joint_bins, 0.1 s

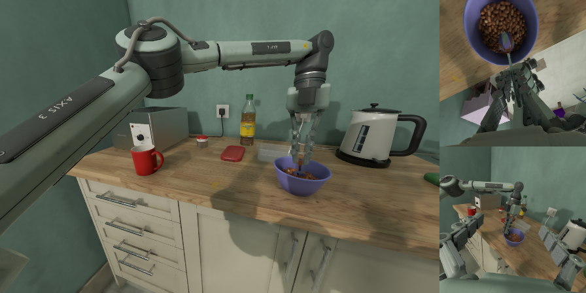R joints 30 69 44 138 -72 70 26, 362 -223 1235, 76 64 -7, 64 -76 -6, 116. L joints 123 1 -106 57 -42 103 41, 531 -64 1044, -23 -3 -97, -24 -97 9, 8. Torso joints 287. Head 17 20. Camera 157 28 1188, 90 28 -34, 30 -95 0

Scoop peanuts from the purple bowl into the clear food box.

128 128 128 128 128 128 128 255 127 129 127 131 126 123 128 0 128 128 128
